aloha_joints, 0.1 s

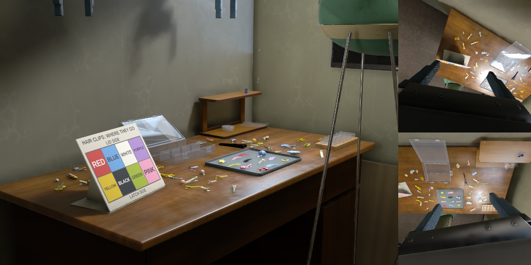R joints -34 113 17 105 104 -67 22, 682 -602 463, 0 1 -100, 1 -100 -1, 110. L joints 87 24 -87 87 -93 91 -117, 850 -7 470, 0 0 -100, 0 -100 0, 110. Torso joints 904. Base. Camera -112 1153 450, 45 -87 -20, -89 -46 0
[1.514, 0.416, -1.519, 1.524, -1.631, 1.592, -2.036, 1.00, -0.599, 1.966, 0.299, 1.827, 1.818, -1.163, 0.376, 1.00, 0.904, 0.000, 0.000, 0.000]

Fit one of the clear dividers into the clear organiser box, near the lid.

[1.513, 0.417, -1.519, 1.524, -1.631, 1.592, -2.036, 1.00, -0.600, 1.926, 0.309, 1.830, 1.785, -1.179, 0.369, 1.00, 0.904, 0.000, 0.000, 0.000]
